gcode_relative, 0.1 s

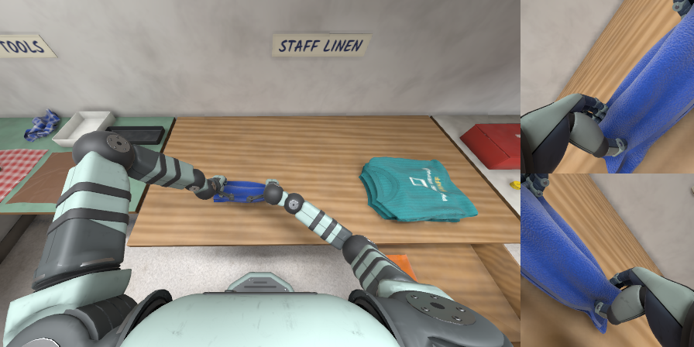R 504 -38 820, 1 0 -100, 100 -7 1, 18, tips 14 29 102, 17 59 105, 3 62 104, -11 60 103. L 522 167 820, 1 0 -100, -100 7 -1, 45, tips 13 -11 104, 18 -68 105, 3 -69 105, -10 -70 102. Base. Head 0 55. Camera 125 0 1518, 57 0 -82, 0 -100 0

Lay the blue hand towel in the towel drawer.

T1 G91 G1 X0.0 Y0.0 Z0.0 A0.0 B0.0 C0.0 S18.9
T1 M100 (thumb) -0.4 -2.3 0.5
T1 M100 (index) 0.1 1.5 1.0
T1 M100 (middle) -0.1 1.4 0.9
T2 G91 G1 X0.0 Y0.0 Z0.0 A0.0 B0.0 C0.0 S43.4
T2 M100 (thumb) 0.0 -4.9 0.0
T2 M100 (index) 0.1 2.4 0.0
T2 M100 (ring) 0.0 3.6 -0.1
